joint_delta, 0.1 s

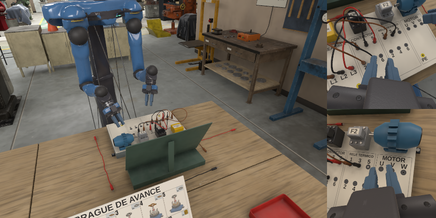R joints 11 -18 127 10 -71 -4, 450 -251 131, 63 4 -77, -8 -99 -12, 21. L joints -23 0 120 20 -86 -29, 461 -26 178, 35 -52 -78, -83 -56 0, 20. Torso joints 786. Base. Camera 1352 -808 846, -60 62 -51, 73 69 -2

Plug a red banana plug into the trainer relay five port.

R538489523455495638500 L511598441553427424500 B500500500
